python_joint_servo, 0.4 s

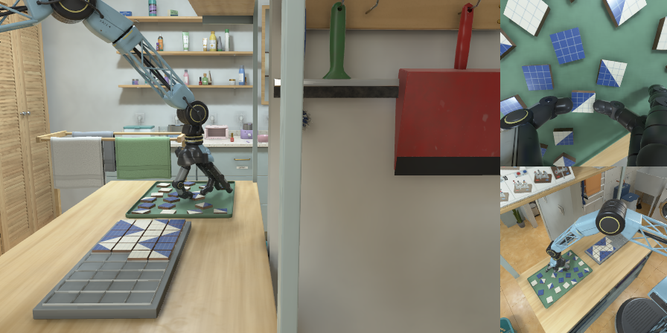R joints -36 67 2 70 -2 41 -10, 725 498 17, 2 3 -100, 67 74 3, 32, tips 0 -30 158, 30 115 165, 0 26 160, -30 116 164. Torso joints 664. Camera 1041 -839 364, -10 98 -18, 99 10 0
arm.servo_j([-0.620, 1.166, 0.036, 1.226, -0.040, 0.717, -0.175])
arm.gripper.move(0.032)
arm.move_thumb(0.000, -0.030, 0.158)
arm.move_index(0.030, 0.115, 0.165)
arm.move_middle(0.000, 0.026, 0.160)
arm.move_ring(-0.030, 0.116, 0.164)
torso.move(0.664)

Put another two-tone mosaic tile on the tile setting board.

arm.servo_j([-0.607, 1.120, 0.043, 1.264, -0.046, 0.724, -0.197])
arm.gripper.move(0.017)
arm.move_thumb(0.000, -0.027, 0.157)
arm.move_index(0.030, 0.108, 0.170)
arm.move_middle(0.000, 0.022, 0.159)
arm.move_ring(-0.030, 0.113, 0.166)
